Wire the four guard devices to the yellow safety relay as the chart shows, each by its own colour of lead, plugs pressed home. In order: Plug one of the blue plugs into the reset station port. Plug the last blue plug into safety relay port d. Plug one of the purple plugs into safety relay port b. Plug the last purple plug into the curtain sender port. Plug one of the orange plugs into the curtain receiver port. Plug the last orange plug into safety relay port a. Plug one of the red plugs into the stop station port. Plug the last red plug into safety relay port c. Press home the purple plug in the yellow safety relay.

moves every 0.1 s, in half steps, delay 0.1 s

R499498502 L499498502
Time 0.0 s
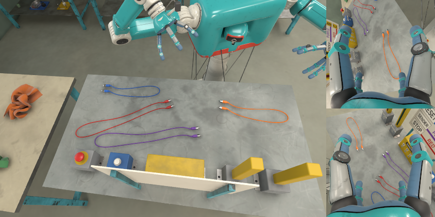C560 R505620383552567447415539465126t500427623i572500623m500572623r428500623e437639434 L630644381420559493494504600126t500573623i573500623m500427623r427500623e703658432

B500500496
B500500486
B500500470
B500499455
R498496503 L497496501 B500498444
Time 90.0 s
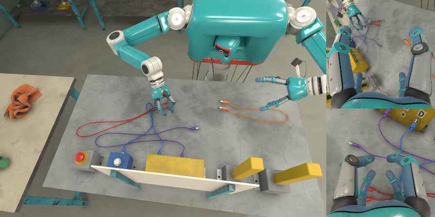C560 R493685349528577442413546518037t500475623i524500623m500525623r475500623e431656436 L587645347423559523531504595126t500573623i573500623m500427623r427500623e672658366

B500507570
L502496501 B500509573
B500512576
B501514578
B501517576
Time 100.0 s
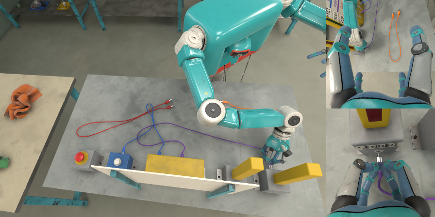C560 R599703295488578438441544568005t500495617i504500616m500513620r484500621e534656332 L647645373425559470465504594126t500573623i573500623m500427623r427500623e702658443

R499496490
R499496490
R499496490
R498496487i477500480
R499496486
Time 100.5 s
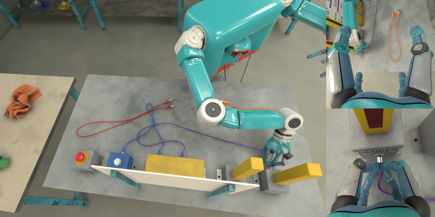C560 R599703293487578439441544568005t500495617i504500616m500513621r485500621e534656332 L647645373425559470465504594126t500573623i573500623m500427623r427500623e702658443

R499498502500500500500r535500472
hold
hold
hold
hold
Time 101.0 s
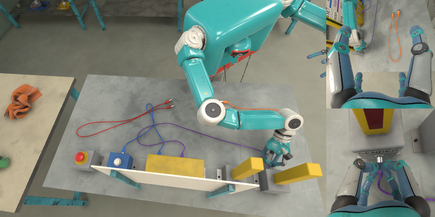C560 R599703293487578439441544568005t500495617i504500616m500513621r485500621e534656332 L647645373425559470465504594126t500573623i573500623m500427623r427500623e702658443

L499498502
hold
hold
hold
hold
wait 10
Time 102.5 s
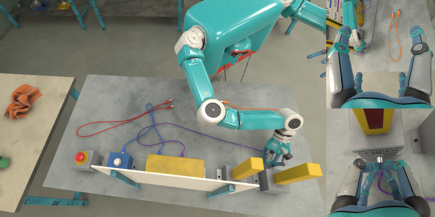C560 R599703293487578439441544568005t500495617i504500616m500513621r485500621e534656332 L647645373425559470465504594126t500573623i573500623m500427623r427500623e702658443

hold
hold
hold
R499496497
R500496493
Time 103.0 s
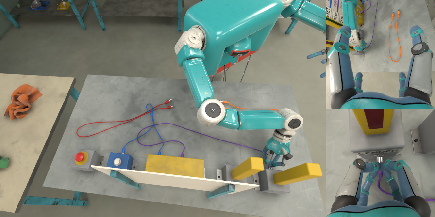C560 R599703293487578439441544568005t500495617i504500616m500513621r485500621e534656332 L647645373425559470465504594126t500573623i573500623m500427623r427500623e702658443

R499494490498500499500
R499494486
R498494480
R497492477
R495494476
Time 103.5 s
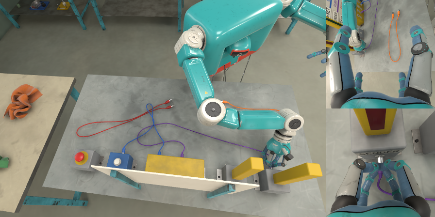C560 R599703292488578439441543568005t500495617i504500616m500514621r485500621e534656332 L647645373425559470465504594126t500573623i573500623m500427623r427500623e702658443

R495494476
R494494474
R499500497500500500500
R498498499498502499500
hold
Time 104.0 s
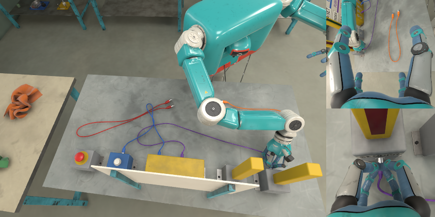C560 R599702292488579440441543568005t500495617i504500616m500514621r485500621e534655332 L647645373425559470465504594126t500573623i573500623m500427623r427500623e702658443

hold
hold
hold
hold
hold
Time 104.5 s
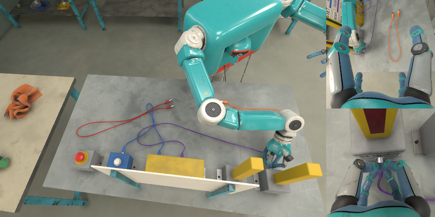C560 R599703292488579440441543568005t500495617i504500616m500514621r485500621e534656332 L647645373425559470465504594126t500573623i573500623m500427623r427500623e702658443

hold
hold
hold
hold
hold
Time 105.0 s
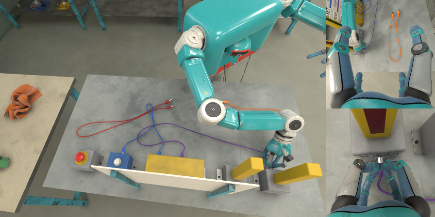C560 R599703292488579440441543568005t500495617i504500616m500514621r485500621e534656332 L647645373425559470465504594126t500573623i573500623m500427623r427500623e702658443

hold
hold
hold
hold
hold
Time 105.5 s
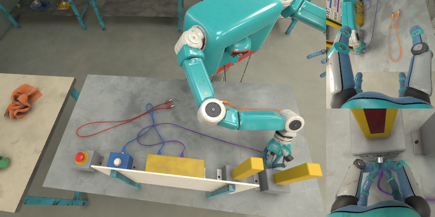C560 R599703292488579440441543568005t500495617i504500616m500514621r485500621e534656332 L647645373425559470465504594126t500573623i573500623m500427623r427500623e702658443

hold
hold
hold
hold
R499494502497500501500
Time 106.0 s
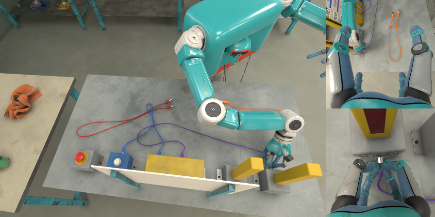C560 R599703292488579440441543568005t500495617i504500616m500514621r485500621e534656332 L647645373425559470465504594126t500573623i573500623m500427623r427500623e702658443

R500494504
R500494504498500499500
hold
hold
hold
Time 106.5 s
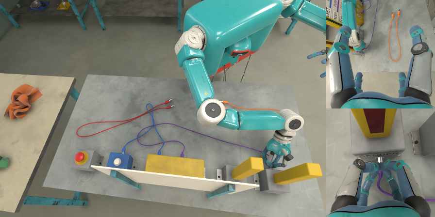C560 R599702292488578439441544568005t500495617i504500616m500513621r485500621e534656332 L647645373425559470465503594126t500573623i573500623m500427623r427500623e702658443

hold
hold
hold
hold
hold
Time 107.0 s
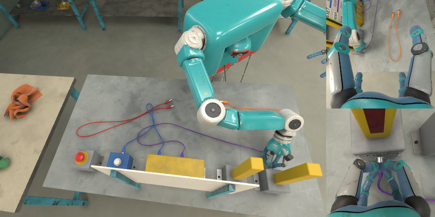C560 R599702292488578439441544568005t500495617i504500616m500513621r485500621e534656332 L647645373425559470465504594126t500573623i573500623m500427623r427500623e702658443

hold
hold
hold
hold
hold
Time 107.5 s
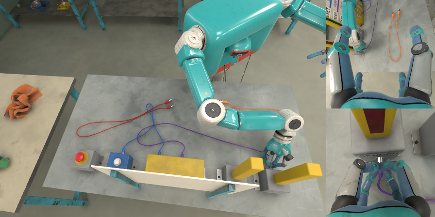C560 R599702292488578439441544568005t500495617i504500616m500513621r485500621e534656332 L647645373425559470465503594126t500573623i573500623m500427623r427500623e702658443

hold
hold
hold
hold
hold
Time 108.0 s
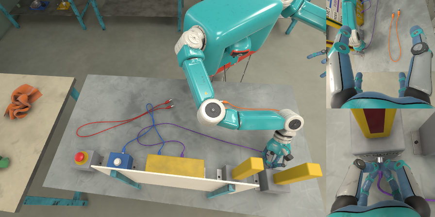C560 R599702292488578439441544568005t500495617i504500616m500513621r485500621e534656332 L647645373425559470465503594126t500573623i573500623m500427623r427500623e702658443

hold
hold
hold
hold
hold
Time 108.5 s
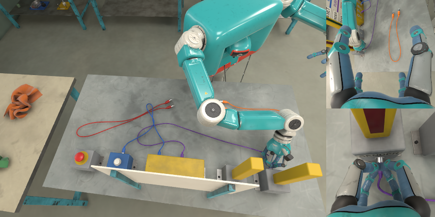C560 R599702292488578439441544568005t500495617i504500616m500513621r485500621e534656332 L647645373425559470465503594126t500573623i573500623m500427623r427500623e702658443

hold
hold
hold
hold
hold
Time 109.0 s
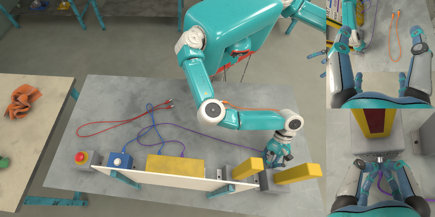C560 R599702292488578439441544568005t500495617i504500616m500513621r485500621e534656332 L647645373425559470465503594126t500573623i573500623m500427623r427500623e702658443

hold
hold
hold
hold
hold
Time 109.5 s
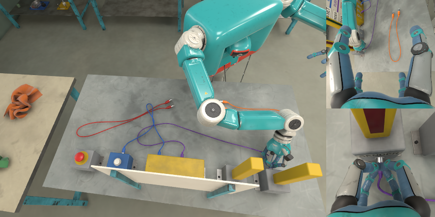C560 R599702292488578439441544568005t500495617i504500616m500513621r485500621e534656332 L647645373425559470465503594126t500573623i573500623m500427623r427500623e702658443

hold
hold
hold
hold
hold
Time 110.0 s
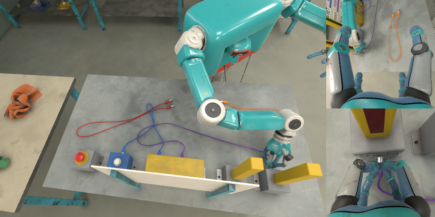C560 R599702292488578439441544568005t500495617i504500616m500513621r485500621e534656332 L647645373425559470465503594126t500573623i573500623m500427623r427500623e702658443

hold
hold
hold
hold
hold
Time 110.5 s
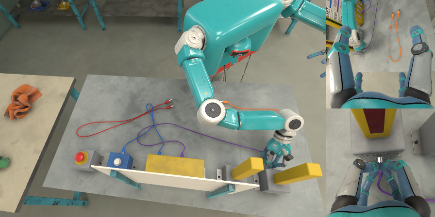C560 R599702292488578439441544568005t500495617i504500616m500513621r485500621e534656332 L647645373425559470465503594126t500573623i573500623m500427623r427500623e702658443

hold
hold
hold
hold
hold
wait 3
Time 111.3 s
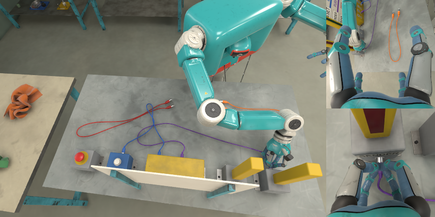C560 R599702292488578439441544568005t500495617i504500616m500513621r485500621e534656332 L647645373425559470465503594126t500573623i573500623m500427623r427500623e702658443

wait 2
R500496504t500514489i478500481m500468473r534500473
R500494507t500506496i488500491m500478484r524500484
R500486512t500492504i506500503m500496498r505500498
R502474517t500485506i517500507m500507502r494500502
R504458525t500483505i520500506m500512502r490500502
R504446530i516500504m500513502r489500502e501460494
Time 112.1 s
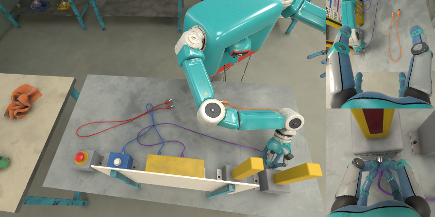C560 R599701293488578439441544568014t500488620i509500619m500515622r484500622e533655332 L647645373425559470465503594126t500573623i573500623m500427623r427500623e702658443

R501452531500502500500m500508501r493500501e501456494 L499498502
R499460534500506500500m500502500r498500500e506462497
R496460546500516500500e514454499
R492456553497526501500e526450503
R490466545497526501500e525462505
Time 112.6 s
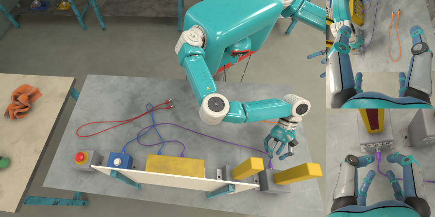C560 R599688304483578439447545572036t500476623i525500623m500525623r475500623e537641331 L647645373425559470466503594126t500573623i573500623m500427623r427500623e702658443

R492480530497520501500e520476505
R494492515499512502500
hold
hold
hold
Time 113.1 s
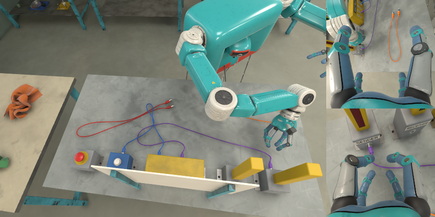C560 R598685309475576440456546577036t500476623i525500623m500525623r475500623e539638331 L647645373425559470466504594126t500573623i573500623m500427623r427500623e702658443

B500500496
B500500483
L497498501 B500500464
R496496500 B500499448
B500497440
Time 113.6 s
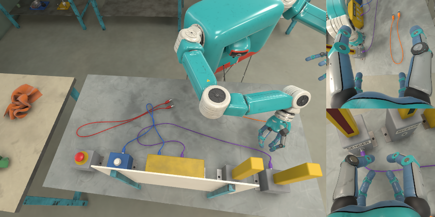C560 R586684308470576443463546581036t500476623i525500623m500525623r475500623e529638335 L640645367423559477474504597126t500573623i573500623m500427623r427500623e701658432

R498498499 B500495439
B500493445
B500491458
B500489477
R503498499
